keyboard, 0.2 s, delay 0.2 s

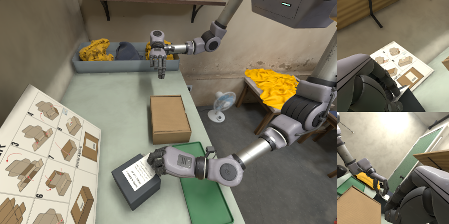R -4 391 637, 5 79 -61, 7 -62 -78, 0, tips 15 41 124, 21 51 125, 5 49 125, -12 41 60, -27 38 54. L -10 486 256, -67 73 15, 71 69 -16, 9, tips 15 -35 124, 21 -58 125, 5 -60 125, -11 -40 63, -27 -38 57. Base. Camera 566, 5 70 71, 100 -7 0

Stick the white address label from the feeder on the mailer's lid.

L> r10 w1 x9
